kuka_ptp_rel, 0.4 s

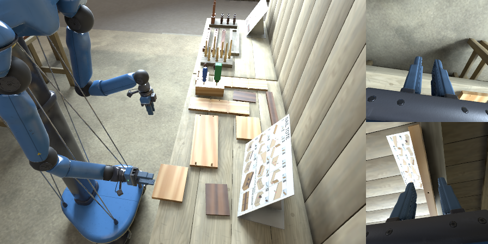R joints -41 -13 57 -129 -59 57, 416 -117 7, 100 0 0, 0 1 -100, 40. L joints 6 -19 130 0 -103 -6, 331 241 120, 12 2 -99, 0 100 2, 20. Torso joints 717. Base. Camera 676 -706 993, -12 71 -69, 99 17 -1

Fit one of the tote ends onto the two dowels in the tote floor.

R: PTP_REL {A1 4.94, A2 1.89, A3 -1.32, A4 -4.71, A5 3.04, A6 1.51}
